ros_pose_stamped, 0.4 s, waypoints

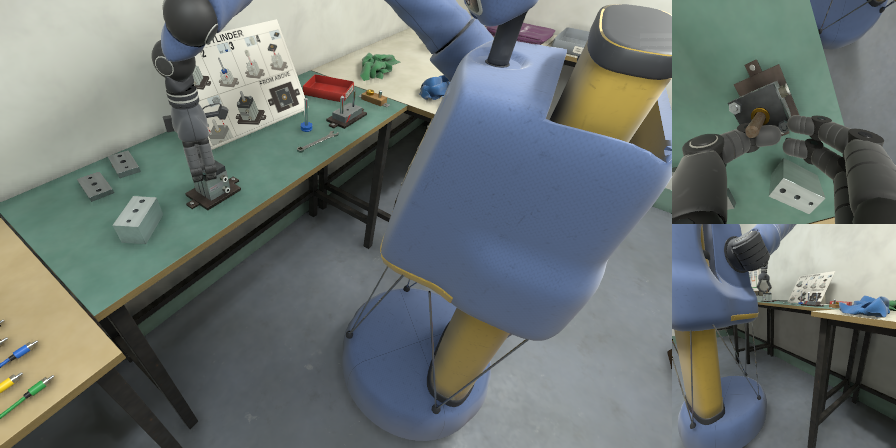R 598 277 890, 0 1 -100, -82 57 0, 4, tips 0 -15 159, 15 13 161, -15 10 160. Base. Camera -19 752 1420, 33 -64 -69, -87 -49 4
pose: {position: {x: 0.5982, y: 0.2768, z: 0.8904}, orientation: {x: -0.466, y: 0.885, z: 0.003, w: 0.004}}
gripper: {position: 0.0041}
thumb: {thumb_x: 0.0000, thumb_y: -0.0151, thumb_z: 0.1587}
index: {index_x: 0.0152, index_y: 0.0133, index_z: 0.1606}
middle: {middle_x: -0.0152, middle_y: 0.0096, middle_z: 0.1599}
base: {forward: 0.0000, left: 0.0000, turn_left: 0.000}

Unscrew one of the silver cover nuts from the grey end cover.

pose: {position: {x: 0.5952, y: 0.2778, z: 0.8899}, orientation: {x: -0.654, y: 0.757, z: 0.001, w: 0.002}}
gripper: {position: 0.0000}
thumb: {thumb_x: 0.0000, thumb_y: -0.0106, thumb_z: 0.1566}
index: {index_x: 0.0152, index_y: 0.0097, index_z: 0.1582}
middle: {middle_x: -0.0152, middle_y: 0.0082, middle_z: 0.1586}
